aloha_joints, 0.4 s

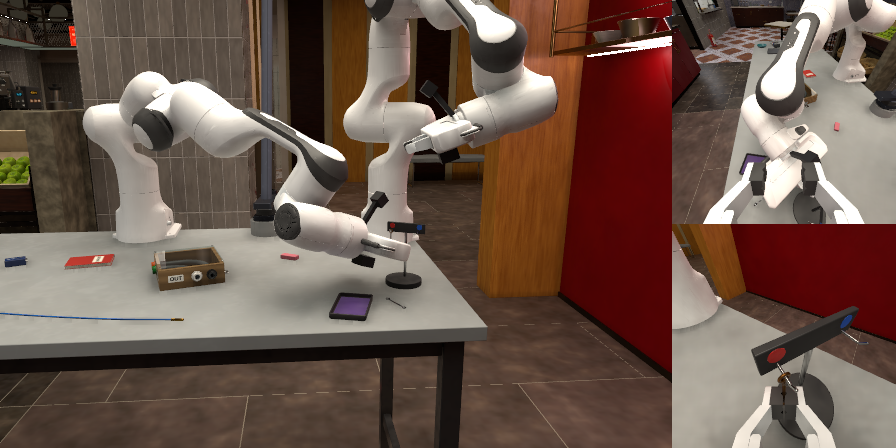R joints 35 72 29 62 53 58 60, 423 346 932, -62 71 -34, 76 66 0, 2. L joints 18 2 -46 132 58 95 40, 494 383 1157, 0 -94 -34, -100 0 0, 30. Camera 1526 284 1250, -97 -5 -24, -5 100 -1
[0.316, 0.035, -0.796, 2.309, 1.004, 1.662, 0.691, 0.38, 0.606, 1.251, 0.509, 1.084, 0.916, 1.009, 1.043, 0.02]

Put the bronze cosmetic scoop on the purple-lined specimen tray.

[0.316, 0.035, -0.796, 2.309, 1.004, 1.661, 0.691, 0.38, 0.637, 1.181, 0.461, 1.141, 0.871, 0.915, 1.020, 0.00]
